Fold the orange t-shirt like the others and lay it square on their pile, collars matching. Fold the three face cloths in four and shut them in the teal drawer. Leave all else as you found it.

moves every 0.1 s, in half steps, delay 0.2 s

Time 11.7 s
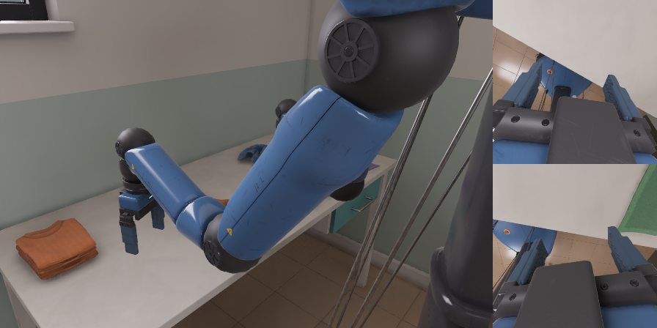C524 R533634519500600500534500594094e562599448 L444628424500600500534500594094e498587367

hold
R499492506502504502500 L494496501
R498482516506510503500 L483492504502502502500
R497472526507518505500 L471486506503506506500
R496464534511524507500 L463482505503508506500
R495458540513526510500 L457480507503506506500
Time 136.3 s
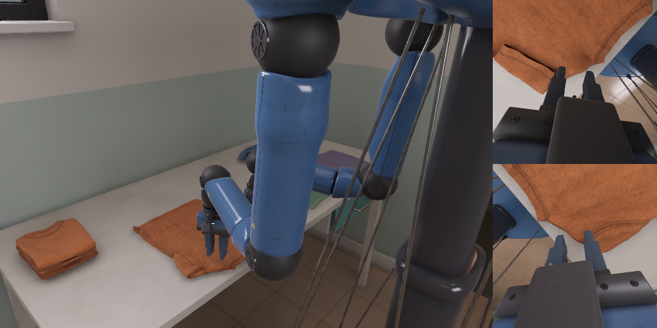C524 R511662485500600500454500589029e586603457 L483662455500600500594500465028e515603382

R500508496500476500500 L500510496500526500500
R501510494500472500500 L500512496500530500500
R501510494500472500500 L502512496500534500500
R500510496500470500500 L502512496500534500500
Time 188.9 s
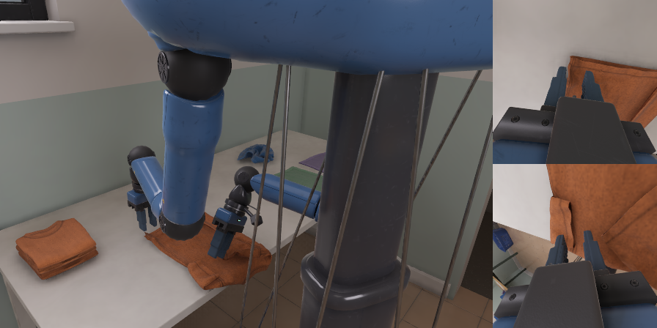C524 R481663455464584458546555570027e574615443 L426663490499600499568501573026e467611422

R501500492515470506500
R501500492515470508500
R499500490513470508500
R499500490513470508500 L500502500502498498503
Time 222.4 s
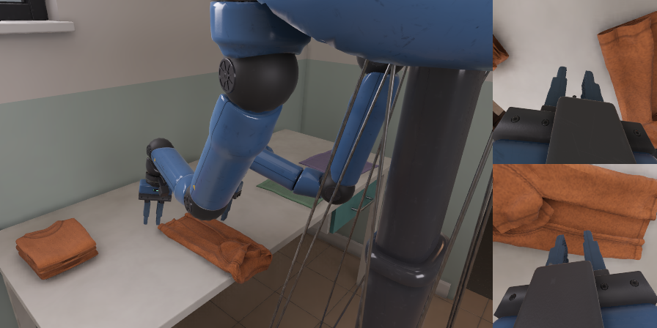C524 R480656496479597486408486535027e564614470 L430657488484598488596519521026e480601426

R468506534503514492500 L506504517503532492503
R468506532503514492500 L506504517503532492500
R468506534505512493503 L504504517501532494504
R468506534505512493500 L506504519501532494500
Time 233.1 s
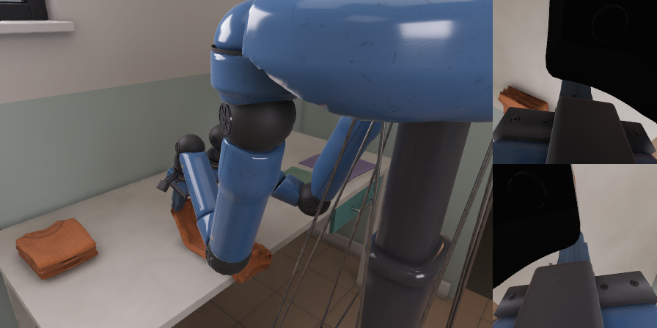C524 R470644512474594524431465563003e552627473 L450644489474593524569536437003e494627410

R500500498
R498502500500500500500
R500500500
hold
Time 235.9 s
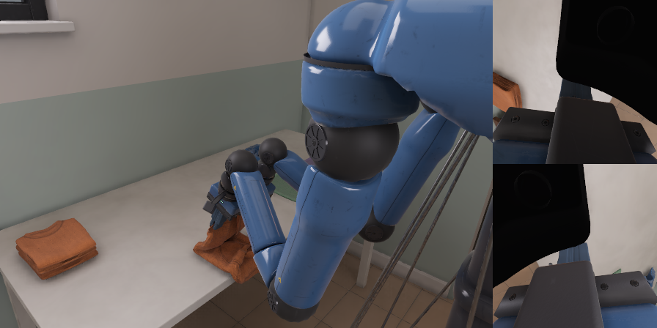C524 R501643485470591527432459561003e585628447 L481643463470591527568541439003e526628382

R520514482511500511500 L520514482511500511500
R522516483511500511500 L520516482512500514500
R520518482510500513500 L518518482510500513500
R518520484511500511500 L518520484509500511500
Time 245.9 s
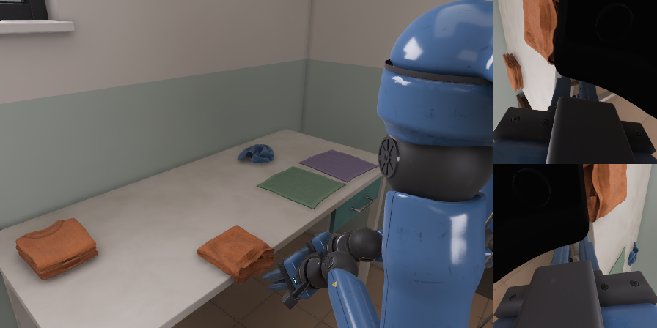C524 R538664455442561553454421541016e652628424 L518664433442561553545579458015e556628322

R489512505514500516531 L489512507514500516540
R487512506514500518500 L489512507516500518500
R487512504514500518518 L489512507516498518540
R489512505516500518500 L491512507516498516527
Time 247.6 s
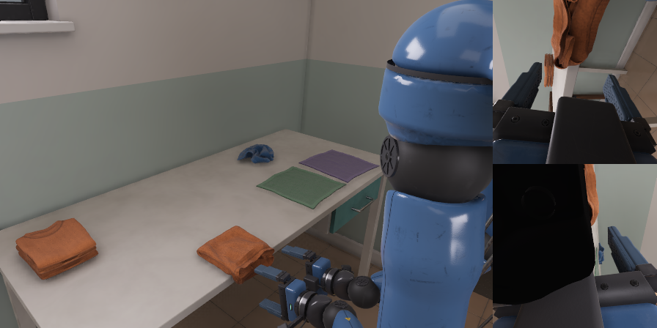C524 R532672458427520566485402513094e648629426 L512672437427520566515598487094e555629325

R484508514509500509500 L486508516509500509500
R484506514509500509500 L486506514509500509500
R484504514509500509500 L486504514509500509500
R484500514507500509500 L486502516507500509500
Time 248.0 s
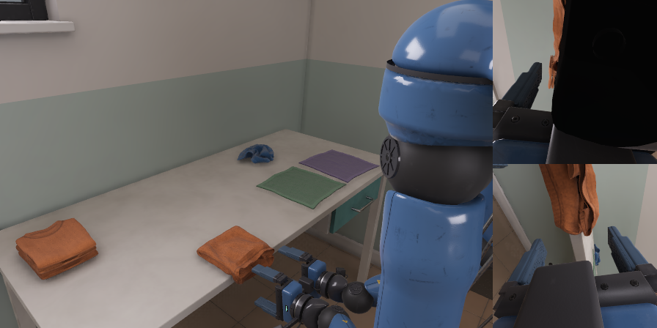C524 R529674461426511566492401508094e643630425 L510674440426512566509599492094e555630330

R484500512 L486500516505500507500
R484500514502500502500 L484500514
R482500514502500502500 L482500514
R482500514 L484500514500500502500
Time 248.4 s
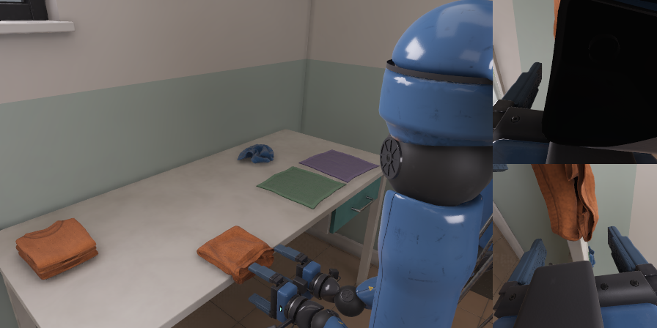C524 R525674464426504567498400503094e637631424 L507674443426503567502600498094e556631336

R484500516502500500500 L484500516502500502500
R484500516 L482498516
R484500516502502502500 L482500514
R482498514 L482500516
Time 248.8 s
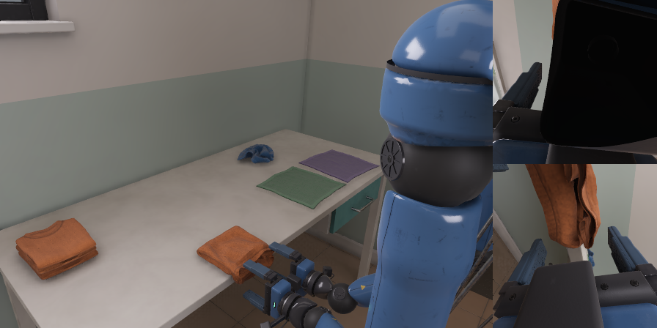C524 R521674468426502567499400501094e633631424 L503674447426502567501600499094e555631340

R482498514 L482500514502500502500
R482500516 L482498514
R482498518 L482498516
R482498518 L480500518
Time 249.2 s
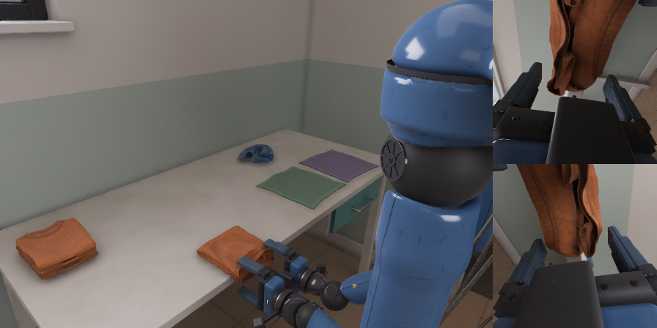C524 R517674471426501567500400500094e628631424 L499674450426501567500600500094e555631345

R484500514 L484498516
R487498508500500502497 L489498511500500500497
R500496500 L500496500
R511494491502500500494 L511494491
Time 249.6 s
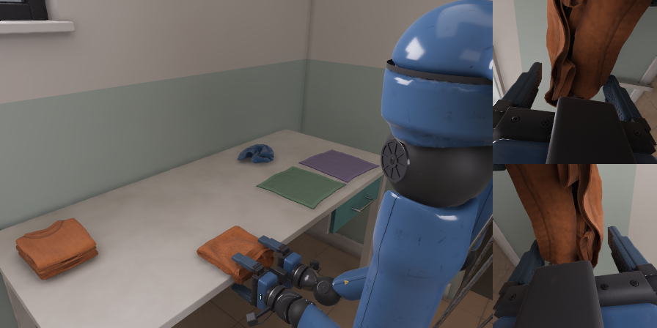C524 R513674475426501567500400501094e624631425 L495674454426500567500600500094e554631349

R518492484 L518492484
R520490482500500500492 L520490482500500500489
R518490484 L518490484
R516490486500500500488 L516488486500500500488
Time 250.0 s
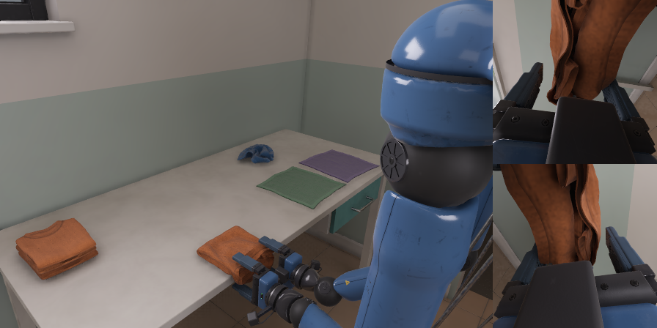C524 R515673473426500567500400500088e626631424 L496673453426500567500600500091e554631347

R514486488 L514486488
R511486489500500500494 L511486489500500500494
R509488493 L509488491
R507490495 L507490495
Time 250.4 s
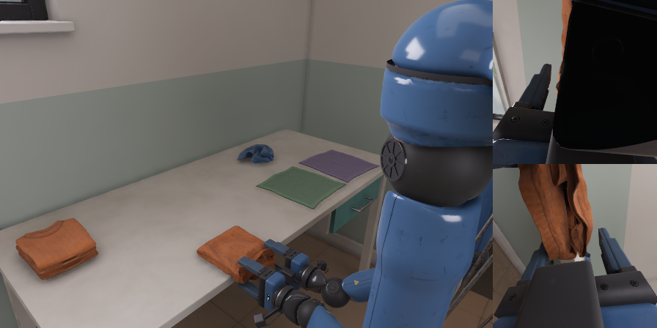C524 R518671470426500567500400500068e631631424 L500670449426501567500600500068e556631341

hold
hold
hold
R502496496500498500496 L504496497502500502496
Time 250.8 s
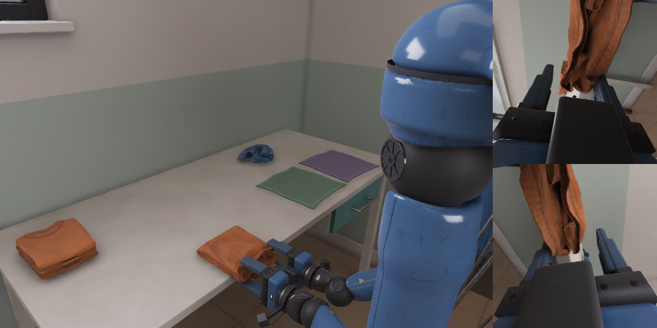C524 R520669469426500567500400500062e634631423 L501669448426501567500600500062e556631339

R507492493500498500488 L509492493502500502488
R509488491 L509488493500500500500
R505486493498500498479 L504486497498500498480
R500486500497500496500 L500486500497500496500
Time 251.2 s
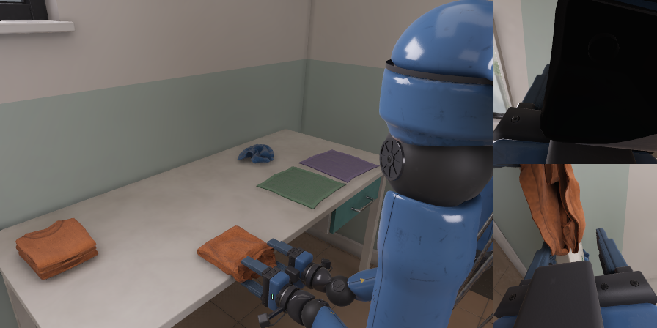C524 R520668468426500567500400500062e635631423 L502668447426499567500600500062e556631338

R495488505495500495500 L496488503495500495500
R491492509497500496500 L489492509497500496497
R484494512497500496497 L484494512497500496496
R482496514 L484496514
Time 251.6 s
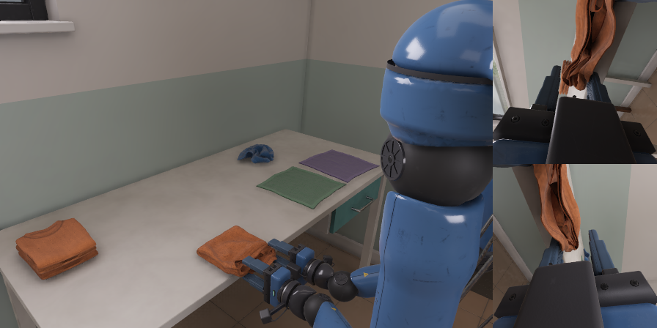C524 R521665468426504567498400503041e637631423 L502665447426503567502600498042e556631336

R484500514498500498500 L484500514498500498500
R486502514498500498500 L484502512498500498500
R486502512498500498500 L486500512498500498500
R489500509498500498500 L489500511
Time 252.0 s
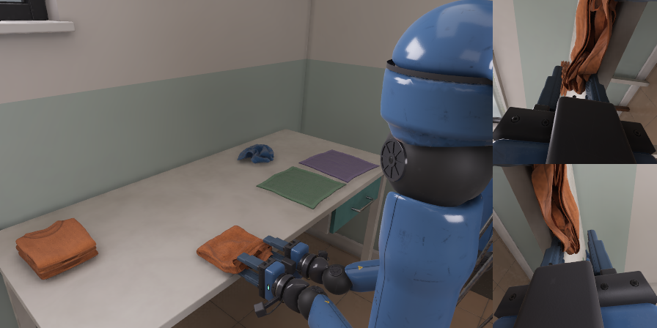C524 R517664471426507567495400505038e635631423 L499664450426506567505600496038e556631338

R493500505498500498497 L493502507
R496500503500500500497
hold
R500500500500500500500 L500498500
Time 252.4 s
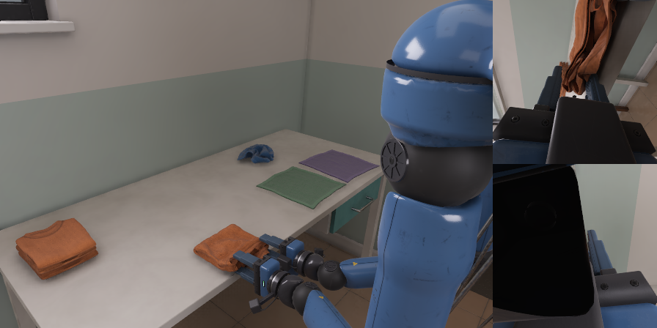C524 R515665473426509566493400506038e632631423 L496665453426508567506600495038e556631341

hold
hold
hold
R500500500500500500494 L500500500500500500494
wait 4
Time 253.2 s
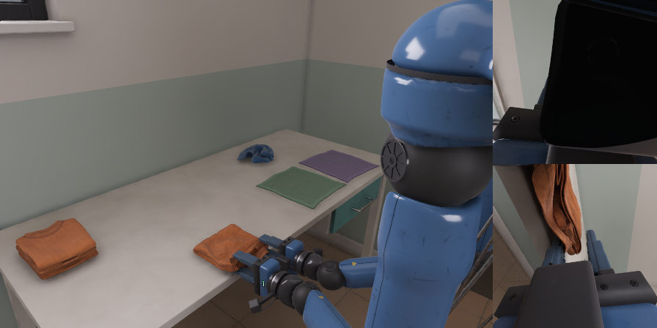C524 R515665473426509566494400506035e632631423 L496665453426508567506600495038e556631341

hold
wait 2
R500500498500500500494 L500500500500500500493
R500502498 L500502500
R502504500500500500489 L500504500500500500493
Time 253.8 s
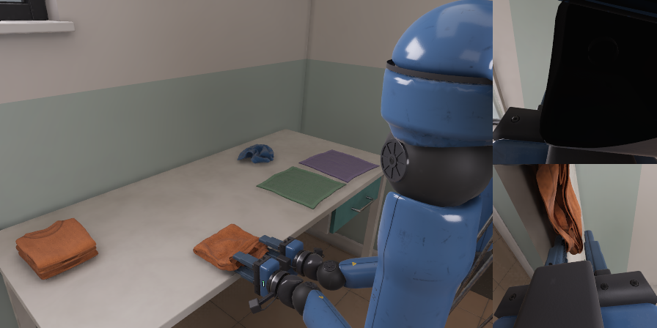C524 R515665473426509566494400506029e632631423 L496665453426508567506600495032e556631341

R500504500 L500506500
R500506500500500500483 L500506498500500500493
R500504500 L500506498
R500504500500500500495 L500506500498500500497
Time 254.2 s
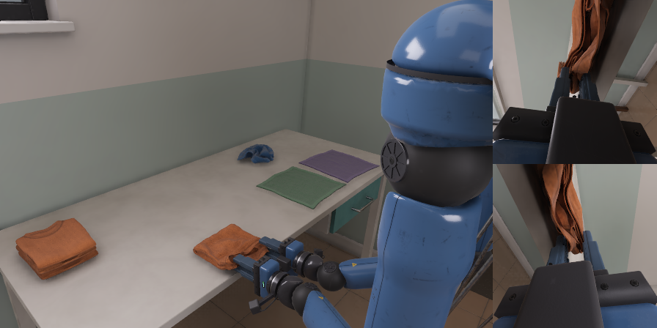C524 R515666473426509567494400506018e632631423 L496666453426508567506600495018e556631341

R500504500 L500504500
R500504500 L500504500500500500495
R500504500 L502506500
R500504498 L502506500
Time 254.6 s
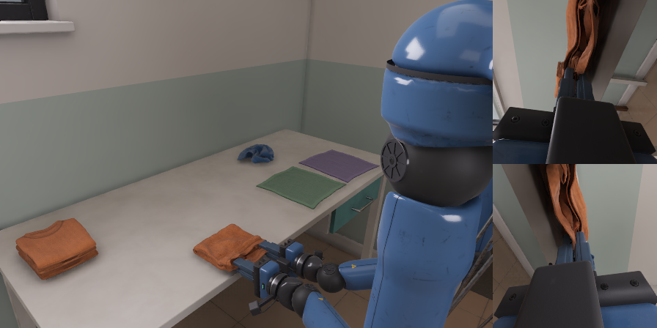C524 R515667473426509566494400506007e631631423 L496667453426508567506600494007e556631341

R502504498 L500506498
R502504500
hold
L500500500
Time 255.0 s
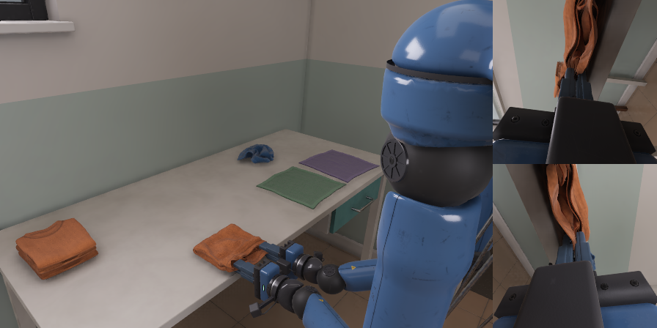C524 R515668473426509566494400506007e631631423 L497668453426508567506600494005e555631342

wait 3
R505500495 L504500497
R509500489 L511500491
R516502486502500500500 L516502486502500500500
R520504484 L520502482
